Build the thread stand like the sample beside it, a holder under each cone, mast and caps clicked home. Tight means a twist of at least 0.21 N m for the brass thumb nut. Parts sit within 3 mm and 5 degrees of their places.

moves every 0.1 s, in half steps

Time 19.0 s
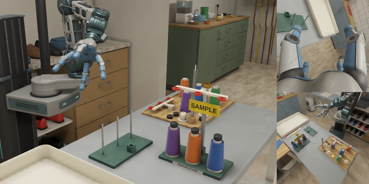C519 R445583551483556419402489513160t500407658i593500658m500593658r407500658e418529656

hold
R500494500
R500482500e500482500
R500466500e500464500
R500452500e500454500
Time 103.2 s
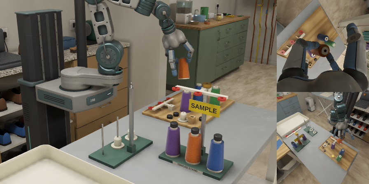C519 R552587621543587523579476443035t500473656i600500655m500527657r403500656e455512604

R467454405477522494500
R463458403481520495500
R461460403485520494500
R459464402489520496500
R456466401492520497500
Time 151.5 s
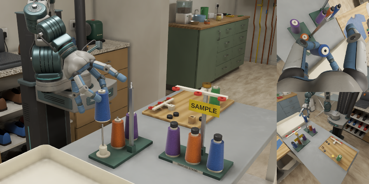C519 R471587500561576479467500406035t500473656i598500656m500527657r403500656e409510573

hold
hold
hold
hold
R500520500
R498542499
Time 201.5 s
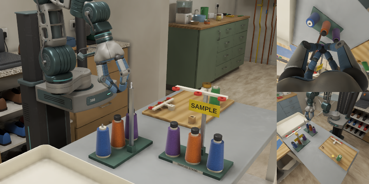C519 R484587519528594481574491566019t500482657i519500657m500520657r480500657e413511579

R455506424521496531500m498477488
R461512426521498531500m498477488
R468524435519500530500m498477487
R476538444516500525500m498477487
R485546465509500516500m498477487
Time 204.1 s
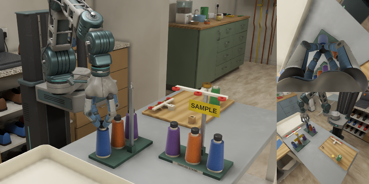C519 R471610500500600500574500568020t500482657i519500657m500521657r480500657e434514553

Rt499510495m497483491
Rt499513493i482501490m497478488r521501489
R502504501t499523486i468501479m497465477r534501477
R502510501t499530479i458501467m498455464r544501465
R500516500t499530480m498455464
R500520500t499531479i457501464m498453460r545501462
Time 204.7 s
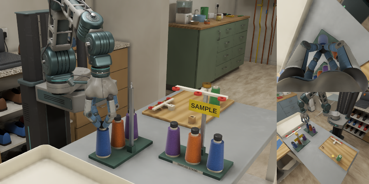C519 R471611500500600500574500568018t500483656i518500656m500520657r481500656e434514553

R500526500t499534475i453501457m498449453r549500454
R500530500t500538469i449500449m500447447r552500448
R502532501t500539467i448500445m500446443r553500444
R502534501t500539468r553500445
hold
hold
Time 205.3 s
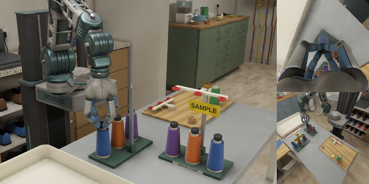C519 R471611500501600499574500567017t500484655i518500656m500520657r482500656e434514553

R502522501t500536473i451500453m500449451r549500453
R502512501t500533477i454500459m500451457r547500459
R502504501t500531479i456500463m500453461r545500463
R502496501t500530480i458500465m500455463r543500465
R502494501t500529481i459500467m500456465r542500467
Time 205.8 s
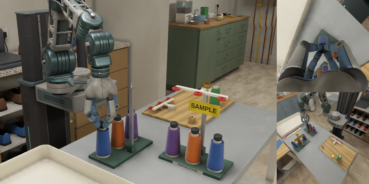C519 R471610500500600500574500567015t500485655i517500655m500519657r483500655e434514553

R501498503t500526484i462500471m500459469r538500471
Rt500523485i466500473m500465472r534500473
Ri467500474m500465473r533500474
Rt500522485
hold
Rt500525482i463500469m500461468r537500469
R500510500t500526482i462500468m500461467r538500468
R500514500t500527481i461500467m500460466r539500467
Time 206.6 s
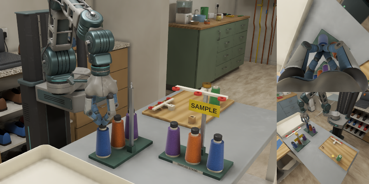C519 R471609500500600500574500568007t500488654i513500654m500514654r487500654e434514553

R500522500t500527480i461500465m500459464r539500465
R500530500i460500464m500459463r540500464
R500536500t500528479i459500463m500458462r540500463
R500542500t500529478i459500462m500458461r541500462
R500546500i458500461m500457460r542500461
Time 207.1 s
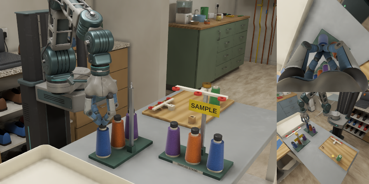C519 R471609500501600499574500568007t500488654i513500654m500514654r487500654e434514553

R500548500
R502504494500500500500t500530477i457500459m500456458r543500459
Rt500531476i457500458m500455457r543500458
Rt500531475i456500456m500455455r544500456
hold
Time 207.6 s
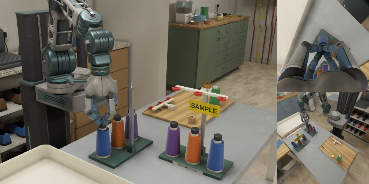C519 R471609500501600499574500568007t500488654i513500654m500514654r487500654e434514554

Rt500532474i455500454m500454453r545500454
hold
R502502494t500533472i454500452m500453451r546500452
R502498494t500534472i454500451m500452450r546500451
R502496494t500532474i455500454m500454453r545500454
R502494494t500518487i470500476m500469475r530500476
R502492494t500495500i499500498m500498497r501500498
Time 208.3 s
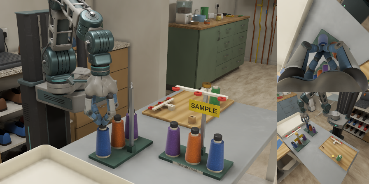C519 R471609500501600500574500568007t500488654i513500654m500514654r487500654e434514554

Rt500483504i516500504m500515503r484500504
Rt500480505i519500504m500518504r481500504
Rt500486504
Ri507500502m500507502r493500502
Ri501500500
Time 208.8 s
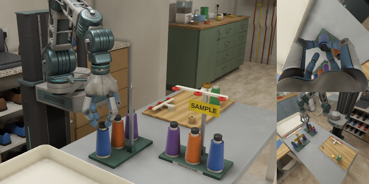C519 R472608499501600499574500568041t500469658i530500657m500530658r470500657e434514554

Rt500501500
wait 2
R500510506502500501500
R499520508503500503500r500500499
R500518506
R501512503
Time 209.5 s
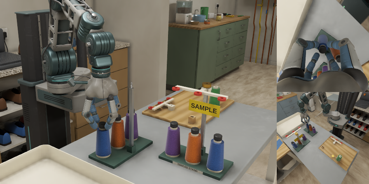C519 R472611500500600500574500568041t500470658i530500657m500530658r470500657e435514553

hold
hold
hold
Rt500506499i495500500m500494499r504500500
hold
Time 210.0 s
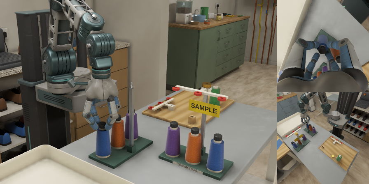C519 R472612500500600500574500568035t500473657i528500657m500528657r472500657e435514553

Rt500506500i495500500m500494500r504500500
Rt500504500i495500500m500496500r504500500
Rt500504500i495500500m500496500r504500500
Rt500505500i495500500m500495500r504500500
Rt500499500i495500500m500495500r504500500
